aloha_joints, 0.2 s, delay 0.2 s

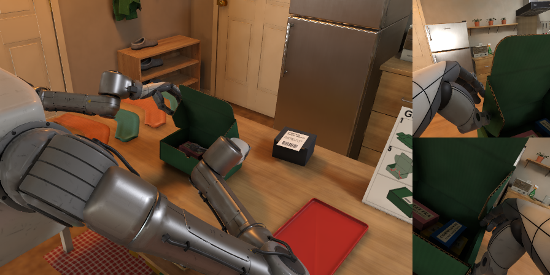R joints 35 43 -55 114 7 -55 75, 658 -96 66, 28 30 -91, 94 13 33, 76, tips 12 9 134, 23 102 135, 4 100 136, -11 97 131. L joints 37 55 -52 117 11 -39 91, 678 134 163, 33 -55 -77, -92 1 -40, 24, tips 16 -35 133, 25 -77 135, 7 -72 135, -11 -71 131. Torso joints 740. Base. Camera -106 -634 700, 67 55 -50, 65 -76 3
[0.654, 0.964, -0.901, 2.036, 0.187, -0.674, 1.580, 0.23, 0.016, -0.035, 0.133, 0.025, -0.077, 0.135, 0.007, -0.072, 0.135, -0.011, -0.071, 0.131, 0.611, 0.748, -0.960, 1.985, 0.124, -0.955, 1.300, 0.73, 0.012, 0.009, 0.134, 0.023, 0.102, 0.135, 0.004, 0.100, 0.136, -0.011, 0.097, 0.131, 0.740, 0.000, 0.000, 0.000]

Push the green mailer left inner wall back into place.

[0.633, 0.963, -0.895, 2.025, 0.174, -0.653, 1.576, 0.44, 0.013, -0.016, 0.134, 0.025, -0.088, 0.136, 0.007, -0.088, 0.136, -0.012, -0.085, 0.132, 0.603, 0.738, -0.954, 1.981, 0.112, -0.967, 1.316, 0.72, 0.011, 0.005, 0.134, 0.013, 0.099, 0.134, 0.012, 0.090, 0.134, -0.012, 0.097, 0.131, 0.740, 0.000, 0.000, -0.001]
